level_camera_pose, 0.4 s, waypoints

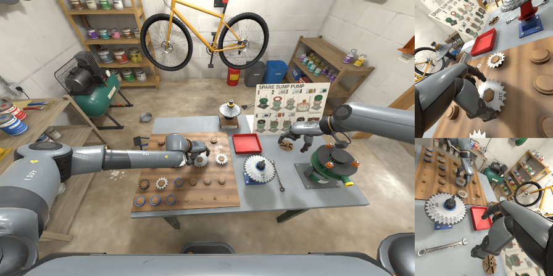R 357 499 377, 1 100 0, -80 1 61, 50, tips 16 1 124, 28 91 125, 6 44 75, -13 40 66. L -40 663 415, -1 100 1, -77 0 -64, 49, tips 17 -1 123, 27 -90 125, 6 -44 75, -13 -40 67. Base. Head 0 50. Camera 707, 0 77 64, 100 0 0
R589625344501600500420501561050t500500500i500500500m500500500r500500500 L490666354499600501423500436049t500500500i500500500m500500500r500500500 B500500500 E500500

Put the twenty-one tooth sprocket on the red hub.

R589625344500600500421501561050t500501500 L490666354499600501423500436044t501495497i500505494m500500499r500500501
